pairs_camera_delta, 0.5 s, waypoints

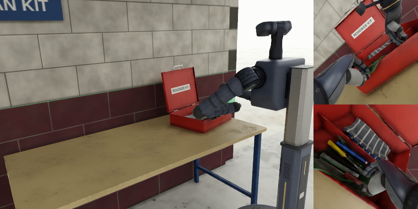R 497 75 2062, 25 97 0, -72 19 66, 28, tips 15 26 124, 21 68 125, 4 68 125, -12 69 122, -27 71 109. L 420 101 1873, -27 77 58, 59 61 -53, 0, tips 16 -45 122, 20 -58 125, 4 -56 124, -13 -53 122, -28 -54 109. Base. Camera 697, -4 -97 -25

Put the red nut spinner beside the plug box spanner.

R: position x=-33 y=-22 z=-26 rotation rx=+14.0 ry=+0.3 rz=+15.3 thumb thumb_x=+0 thumb_y=+0 thumb_z=+0 index index_x=+0 index_y=+0 index_z=+0 middle middle_x=+0 middle_y=+0 middle_z=+0 ring ring_x=+0 ring_y=+0 ring_z=+0 little little_x=+0 little_y=+0 little_z=+0 | L: position x=+0 y=+0 z=+0 thumb thumb_x=+1 thumb_y=-9 thumb_z=-4 index index_x=+0 index_y=+9 index_z=-3 middle middle_x=+0 middle_y=+2 middle_z=-1 ring ring_x=+0 ring_y=-1 ring_z=+0 little little_x=+0 little_y=+0 little_z=+0 | base forward=+0 left=+0 turn_left=+0.0
